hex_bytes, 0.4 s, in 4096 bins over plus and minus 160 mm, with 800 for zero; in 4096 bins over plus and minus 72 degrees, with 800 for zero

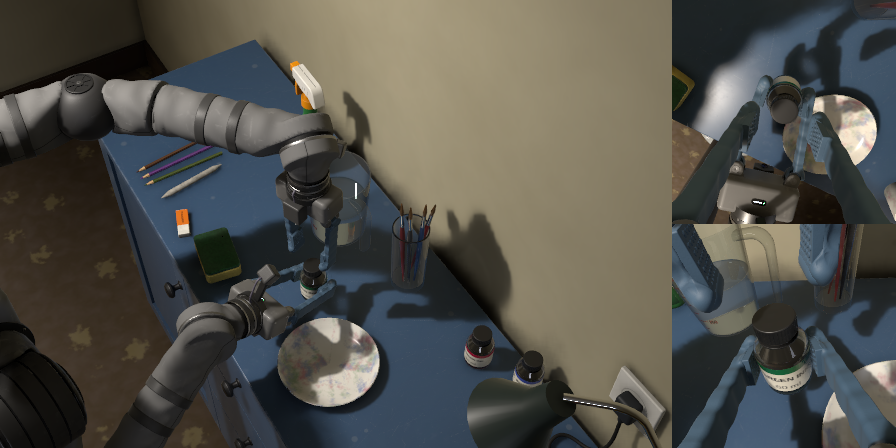R -55 1261 914, 64 37 67, 72 0 -69, 40. L -58 1174 912, -1 100 0, 79 0 -61, 48. Camera 2131, -1 77 64, 100 2 0

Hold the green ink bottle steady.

800800800800800800C097F180A8538008008009CE
